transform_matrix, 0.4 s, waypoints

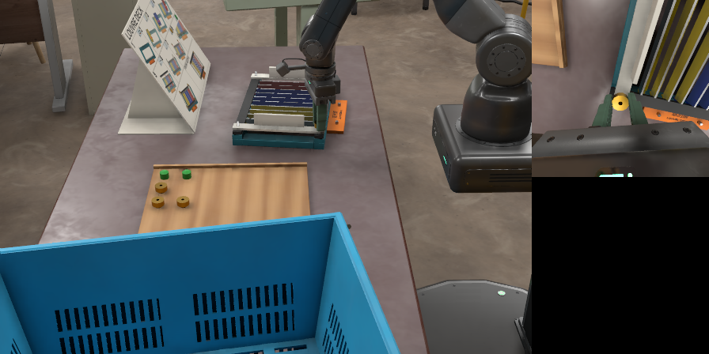R 430 -148 62, 0 0 -100, 20 -98 0, 24. Base. Camera 516 1531 951, 2 -85 -53, -100 -1 -2
matrix: 0.980 0.200 0.002 0.430 0.199 -0.980 0.002 -0.148 0.003 -0.002 -1.000 0.062; gripper: 0.024
base: 0.000 0.000 0.000

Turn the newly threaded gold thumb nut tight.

matrix: 0.755 -0.655 0.003 0.429 -0.655 -0.755 0.000 -0.147 0.002 -0.002 -1.000 0.061; gripper: 0.000
